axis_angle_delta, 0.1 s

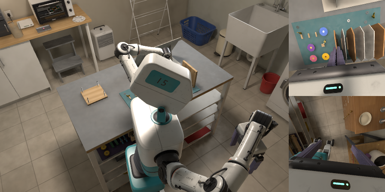R 360 -254 1238, 0 0 -100, 0 -100 0, 128. L 231 560 1022, -5 13 -99, 95 31 -1, 3. Base. Camera -120 -647 2132, 12 69 -72, 98 -21 -4

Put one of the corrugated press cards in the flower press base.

right position: 0.0 0.0 0.0
left position: -0.1 0.0 1.5; rotation: 0.05 0.27 0.96 0.1; gripper: 0.0
base: 0.0 0.0 0.0
